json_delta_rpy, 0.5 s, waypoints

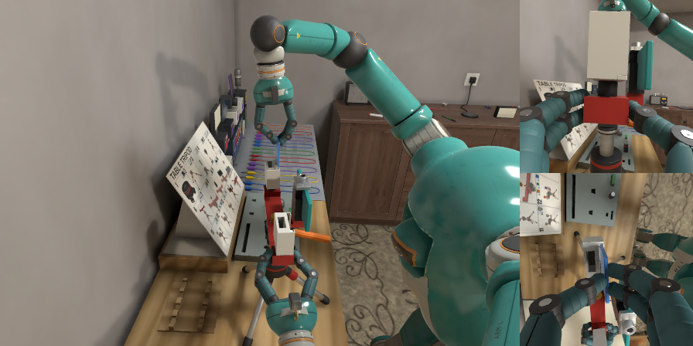R 466 -119 431, -12 -1 -99, -98 -16 12, 0, tips 0 -7 144, 12 7 146, -12 7 146. L 443 125 276, 18 -92 34, -98 -19 0, 35, tips 0 27 145, 12 -26 146, -12 -25 146. Base. Camera 453 655 747, 6 -88 -47, -100 -8 1

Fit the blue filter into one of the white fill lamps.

{"right": {"position": {"x": 0.6, "y": -0.2, "z": -11.0}, "rotation": {"roll": 0.0, "pitch": 0.0, "yaw": 0.1}, "thumb": {"thumb_x": 0.0, "thumb_y": 29.5, "thumb_z": -20.4}, "index": {"index_x": 0.0, "index_y": -25.0, "index_z": -14.0}, "middle": {"middle_x": 0.0, "middle_y": -25.8, "middle_z": -15.3}}, "left": {"position": {"x": 0.5, "y": -0.9, "z": -0.5}, "rotation": {"roll": 0.1, "pitch": 0.3, "yaw": 0.2}, "grip": 0.16, "thumb": {"thumb_x": 0.0, "thumb_y": -35.0, "thumb_z": -15.9}, "index": {"index_x": 0.0, "index_y": 27.0, "index_z": -10.0}, "middle": {"middle_x": 0.0, "middle_y": 29.0, "middle_z": -12.9}}, "base": {"forward": 0.0, "left": -0.1, "turn_left": 0.0}}
